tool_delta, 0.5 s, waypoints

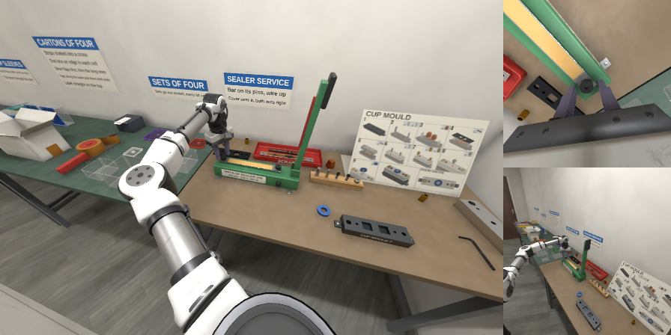R -127 437 595, 2 100 0, -69 2 -73, 41. Base. Camera 1335, 0 65 76, 100 0 0

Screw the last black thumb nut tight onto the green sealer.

R511551427500500500529 B500500500
